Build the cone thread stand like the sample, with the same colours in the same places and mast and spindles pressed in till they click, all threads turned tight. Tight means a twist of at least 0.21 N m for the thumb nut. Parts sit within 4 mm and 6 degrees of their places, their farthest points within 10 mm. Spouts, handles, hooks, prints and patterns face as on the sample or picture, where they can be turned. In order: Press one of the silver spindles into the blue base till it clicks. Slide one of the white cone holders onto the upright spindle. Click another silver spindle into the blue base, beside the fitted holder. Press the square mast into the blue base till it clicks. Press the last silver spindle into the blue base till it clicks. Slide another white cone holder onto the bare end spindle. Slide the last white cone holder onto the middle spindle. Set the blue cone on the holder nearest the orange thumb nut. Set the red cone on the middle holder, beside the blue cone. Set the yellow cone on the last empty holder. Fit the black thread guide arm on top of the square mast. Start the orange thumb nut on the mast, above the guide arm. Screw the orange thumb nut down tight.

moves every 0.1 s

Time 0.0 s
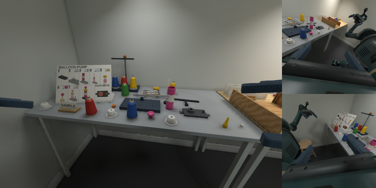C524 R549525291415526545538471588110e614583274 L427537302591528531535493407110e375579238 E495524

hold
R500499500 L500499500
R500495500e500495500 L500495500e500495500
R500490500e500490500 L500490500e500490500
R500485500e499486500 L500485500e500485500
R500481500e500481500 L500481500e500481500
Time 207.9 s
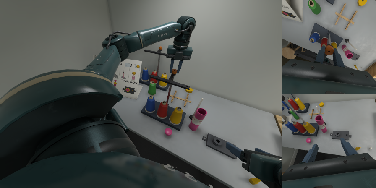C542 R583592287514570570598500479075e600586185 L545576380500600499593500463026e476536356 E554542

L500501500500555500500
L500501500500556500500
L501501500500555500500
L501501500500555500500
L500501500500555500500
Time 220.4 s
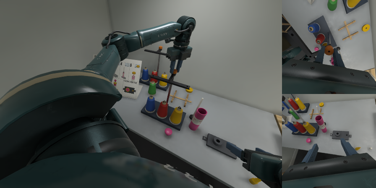C542 R583592287514570570598500479075e600586186 L545576380500600499597500524027e476535356 E554542

L500500500500555500500
L500500500500556500500
L500500500500556500500
L500500500500555500500
L500500500500555500500e500496500
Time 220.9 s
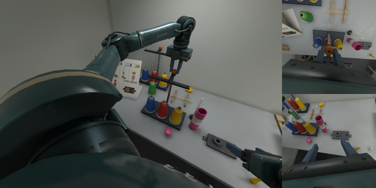C542 R583592287514570570598500479075e600586185 L545576380500600499571499429027e476536356 E554542

L501500500500556500500
L501500500500556500500
L500500500500556500500
L500500500500555500500
L501500500500556500500
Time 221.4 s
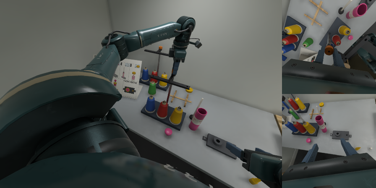C542 R583592287514570570598500479075e600586185 L545576380500600499475499403027e476535356 E554542

L501500500500556500500
L501500500500555500500
L501500500500556500500
L500500499500555500500
L500500499500555500500
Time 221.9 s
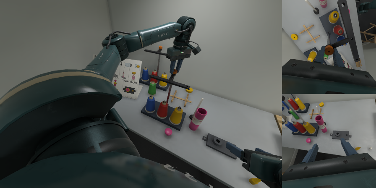C542 R583592287515570570598500479075e600586185 L545576380499600499404499473027e476536356 E554542

L500500500500556500500e500497500
L500500500500557500500
L500500500500556500500
L500500500500555500500
L500500499500551500500
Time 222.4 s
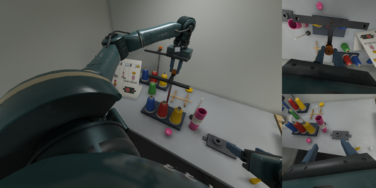C542 R583592287514570570598500479075e600586185 L545576380499600499428500569027e476535356 E554542

L500500499500532500500
L500500500500512500500
hold
hold
L500500500500477500512
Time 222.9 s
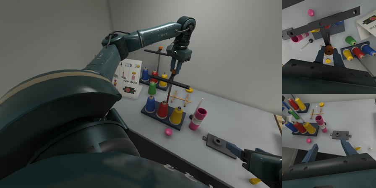C542 R583592287514570570598500479075e600586185 L545576380499600499450500587027e476535356 E554542

L500500500500454500500
L500500500500445500500
L500500500500445500500e500497500
L500500500500444500500
L500500500500444500500
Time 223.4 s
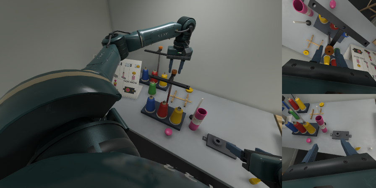C542 R583592287514570570598500479075e600586185 L545577380499600499400499509039e476535356 E554542

L500500500500445500500
L500500500500445500500
L500500500501444500500
L500500500501445500500
L500500500500444500500
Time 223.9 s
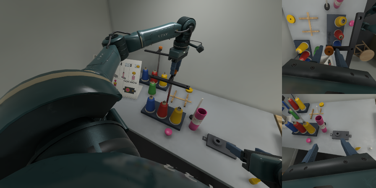C542 R583592287514570570598500479075e600586185 L545577380499600499440499420039e476536356 E554542

L500500500500444500500
L500500500500444500500e500497500
L500500500500444500500
L500500500500445500500
L500500500500445500500
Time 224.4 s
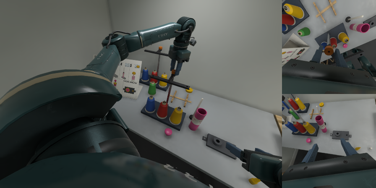C542 R583592287514570570598500479075e600586185 L545577380499600499539499408039e476535356 E554542

L500500500501444500500
L500500500501444500500
L500500500500444500500
L500500500500444500500
L500500500500445500500
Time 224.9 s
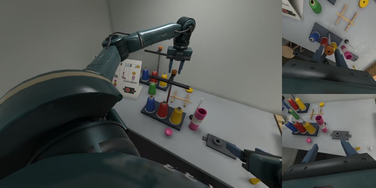C542 R583592287514570570598500479075e600586185 L545577380499600499599500487039e476536356 E554542

L500500500500444500500e500498500
L500500500500443500500
L500500500500445500500
L500500500500445500500
L500500500500445500500
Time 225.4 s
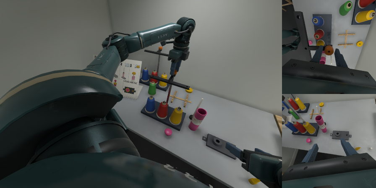C542 R583592287514570570598500479075e600586185 L545577380500600499561501579039e476536356 E554542

L500500500500445500500
L500500500500448500500
L500500500500468500500
L500500500500488500500
hold
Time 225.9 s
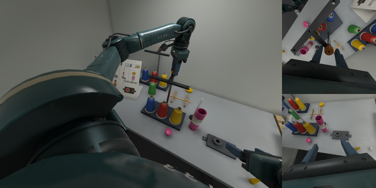C542 R583592287514570570598500479075e600586185 L545577380500600499495501600039e476537356 E554542

hold
Re501500500 L500500500500522500461e500496500
L500500500500544500500
L500500500500553500500
L500500500500553500500
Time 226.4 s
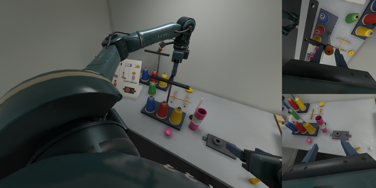C542 R583592287514570570598500479075e600586185 L545577380500600499545501589039e476536356 E554542

L500500500500552500500
L500500500500552500500
L500500500500552500500
L500500500500553500500
L500500500500552500500
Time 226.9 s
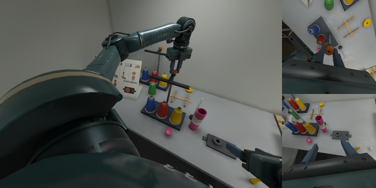C542 R583592287514570570598500479075e600586185 L545577380500600499599500513026e476536356 E554542

L500500500500552500500
L500500500500553500500
L500500500500553500500
L500500500500553500500e501497500
L501500500500552500500
